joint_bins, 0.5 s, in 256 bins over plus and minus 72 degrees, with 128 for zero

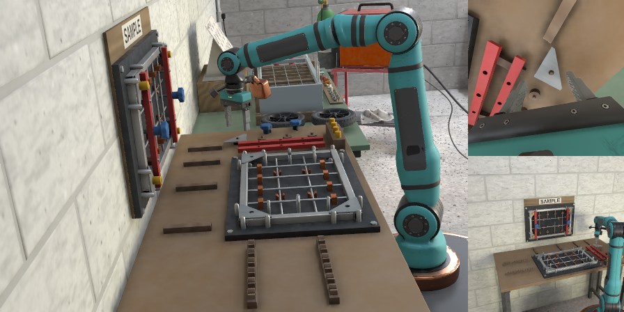R joints 17 2 102 0 75 113, 647 -180 73, 0 0 -100, 77 -64 0, 77. Camera 380 1728 663, 14 -93 -34, -99 -12 -8

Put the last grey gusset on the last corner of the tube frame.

128 130 134 128 121 128 177
